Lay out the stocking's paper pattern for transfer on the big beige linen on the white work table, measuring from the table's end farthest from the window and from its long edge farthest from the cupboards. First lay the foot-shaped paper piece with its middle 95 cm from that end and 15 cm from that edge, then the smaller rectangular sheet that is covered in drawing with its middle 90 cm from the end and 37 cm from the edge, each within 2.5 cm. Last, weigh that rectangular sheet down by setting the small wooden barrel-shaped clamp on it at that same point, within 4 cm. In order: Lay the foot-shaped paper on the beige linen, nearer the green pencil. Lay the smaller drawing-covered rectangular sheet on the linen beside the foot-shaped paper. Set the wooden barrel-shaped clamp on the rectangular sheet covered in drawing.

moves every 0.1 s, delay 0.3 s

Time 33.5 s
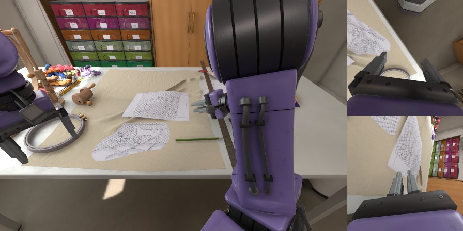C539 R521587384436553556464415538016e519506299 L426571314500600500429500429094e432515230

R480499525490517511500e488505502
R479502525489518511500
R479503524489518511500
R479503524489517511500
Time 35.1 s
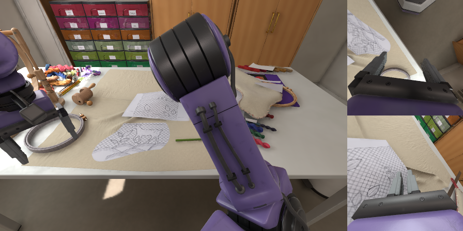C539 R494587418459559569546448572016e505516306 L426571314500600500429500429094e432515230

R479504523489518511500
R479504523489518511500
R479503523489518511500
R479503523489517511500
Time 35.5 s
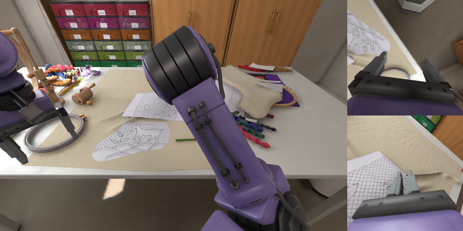C539 R487588426465564568565464567016e502520311 L426570314500600500429500429094e432515230

R479503523489517512500
R479504523489518512500
R478504522489518512500
R480504521489517510500
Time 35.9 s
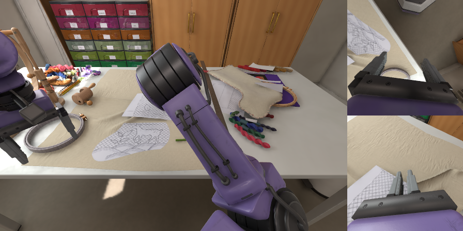C539 R479590435470569566583484554016e498528317 L426570314500600500429500429094e432515230

R485503515492512507500
hold
hold
hold
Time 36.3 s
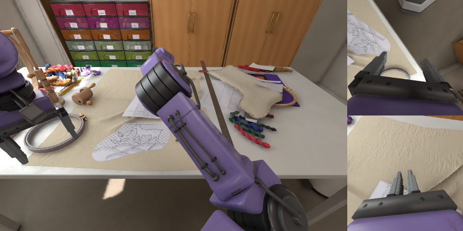C539 R473591441474574562591498540016e496538324 L426570314500600500429500429094e432515230

hold
hold
hold
R500509499
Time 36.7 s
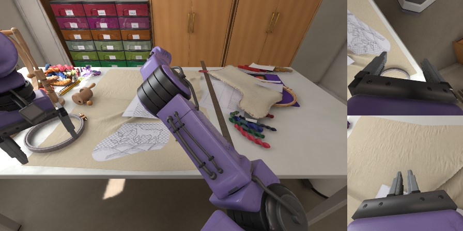C539 R473591441475574562592499539016e496539324 L426570314500600500429500429094e432515230

R500518499
R500527500e495510502
R501527501
R500523500
R500516501
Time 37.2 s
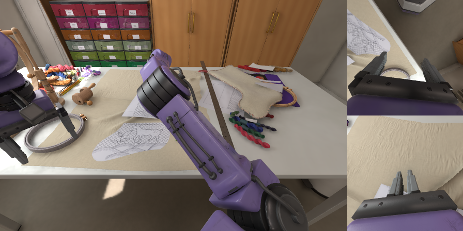C539 R473596441474574562592499539016e495540325 L426570314500600500429500429094e432515230

R497510505
R494505511
R491503515
R490503517
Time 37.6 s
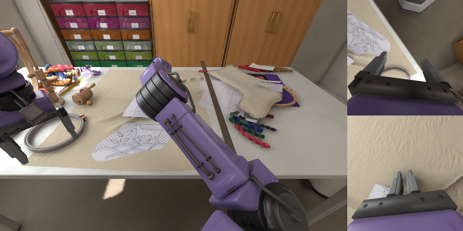C539 R472602442474574562592499539016e494543326 L426570314500600500429500429094e432515230

R491503518
R490503518
R492502519
R492502518e508534517
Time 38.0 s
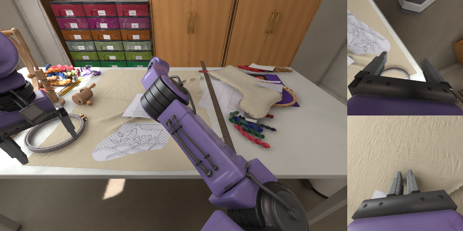C539 R469602448474574562592499539016e496548331 L426570314500600500429500429094e432515230

R494502513e504530510
R494503506
hold
hold
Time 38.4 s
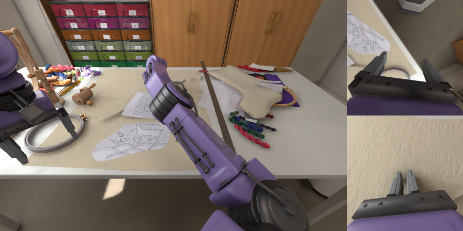C539 R467602453475574562592499538016e499558336 L426570314500600500429500429094e432515230

hold
R500494499
R500486496500499500500
R501476490500498500500
R501470481500496500500
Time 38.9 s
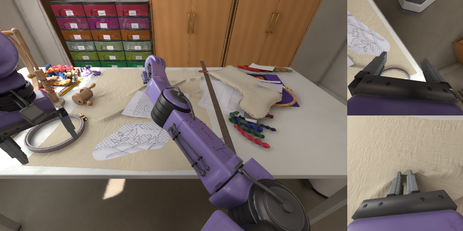C539 R466602453474574562592499539016e499559337 L426571314500600500429500429094e432515230

R503475469500491500500e482465471
R505485459500486500500e482460465
R507494451500481500500e486459463
R508498447500479500500e492460464
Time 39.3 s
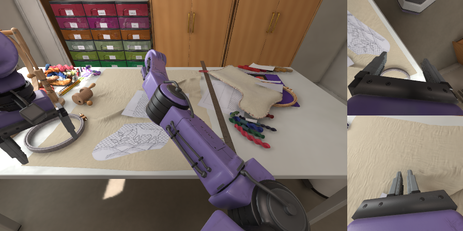C539 R467594448471574561590499543016e495551331 L426571314500600500429500429094e432515230

R508500445500478500500e498463468
R508502446499478500500e502467472
R507507453499481500500
R506513462499485499500
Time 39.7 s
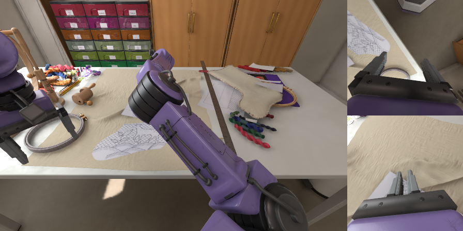C539 R470592428457573553577499564016e491537318 L426570314500600500429500429094e432515230

R504520477499491499500
R502523489
R500523496499498500500
R500519500
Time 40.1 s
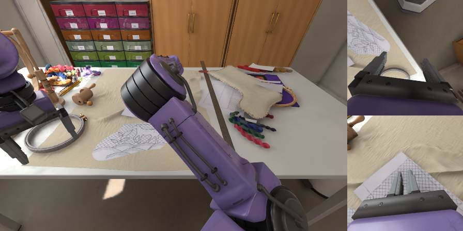C539 R471596417449573545566499575016e492530312 L426571314500600500429500429094e432515230

R498511502
R495505504e498507504
R493501506e497507503
R492501507
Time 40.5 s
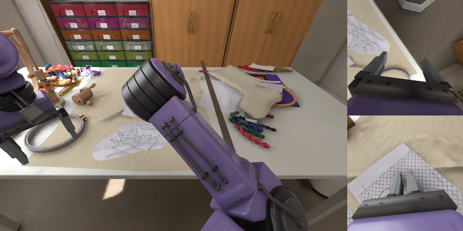C539 R471602416449574544564500576016e492532314 L426571314500600500429500429094e432515230

R492501507
R493501507
R495501505
hold
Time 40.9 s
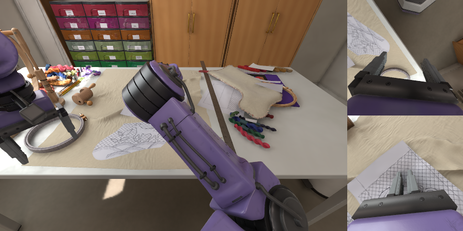C539 R469602419449574544564500576016e491534315 L426571314500600500429500429094e432515230

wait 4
R499495501
R498487502
R496477504
R493470507501501500500e501496497
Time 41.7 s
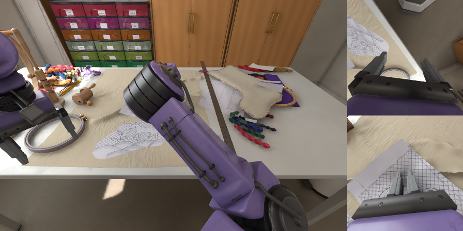C539 R468602420449574544564500576016e492534316 L426571314500600500429500429094e432515230

R485470513501505501500e498503500
R476474521501509501500e494511504
R467481528501512501500e492520509
R465486531502514501500
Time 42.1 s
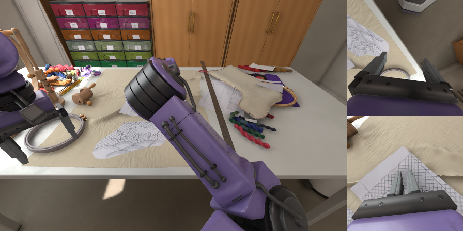C539 R466595421449574544565499576016e492533316 L426571314500600500429500429094e432515230

R473492523
R485496512501506501500
hold
hold
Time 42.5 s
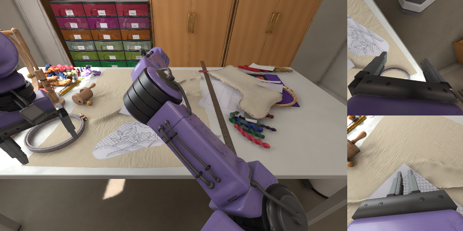C539 R455588431455573552575499566016e490540319 L426571314500600500429500429094e432515230

hold
R515503514500503500500
R530506529499506500500
R542509540499509499500
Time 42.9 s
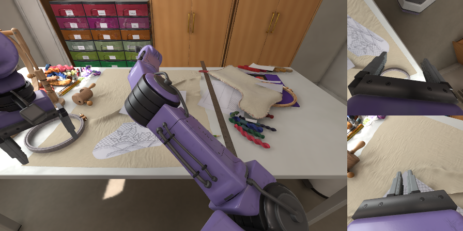C539 R454588432456572553577500564016e490541320 L426571314500600500429500429094e432515230

R542512540499509499500e522520533
R533516531499507499500e517520525
R522521520e510520518
R511525510500502500500e504514509
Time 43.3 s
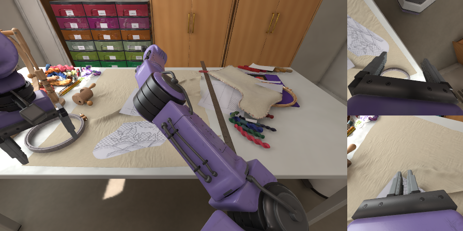C539 R463590441460573555581500559016e496545329 L426571314500600500429500429094e432515230

R505527504
R501523501
R500517501
R498510503
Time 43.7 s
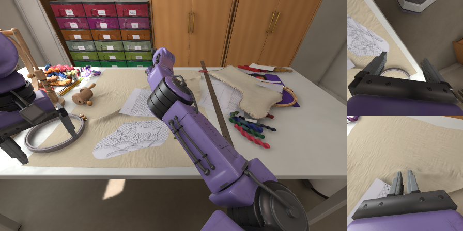C539 R471598448463574557584500555016e499550333 L426570314500600500429500429094e432515230

R496505507
R495502509
R494502511
R494502512
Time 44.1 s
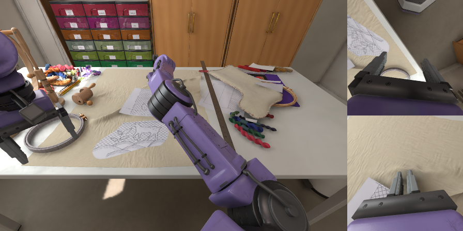C539 R470602449463574557584500554016e499553335 L426570314500600500429500429094e432515230

R494502511
R495498507
R496493503
R494485498
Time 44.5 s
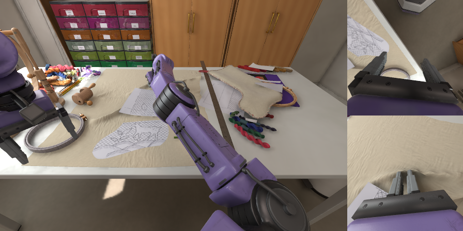C539 R468602452463574557584500554016e503557339 L426570314500600500429500429094e432515230

R491478494
R487472490
R487472489
R490480492
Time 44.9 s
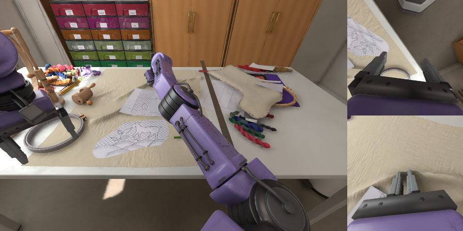C539 R467600453463574557584500554016e504557339 L426570314500600500429500429094e432515230

hold
hold
hold
R482494489503495504540
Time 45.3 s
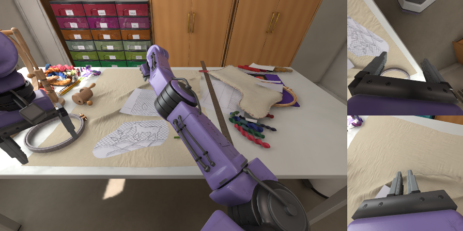C539 R463591450463574557584500554016e502553337 L426570314500600500429500429094e432515230

R464488479506490507540e478484477
R448484469508486510540e474479470
R446486467509485511540e477482472
R446491467509485511533e482485475
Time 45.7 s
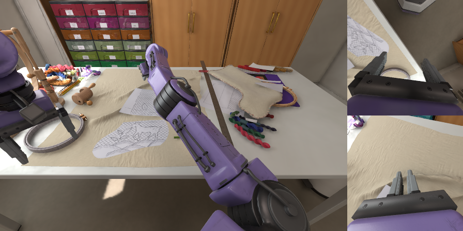C539 R460591448460572557582501557036e499550333 L426570314500600500429500429094e432515230

R447495468509485511500e486488479
R446496468509485511500e489492483
R446497467509485511500e491494486
R447498466509484511500e492498489
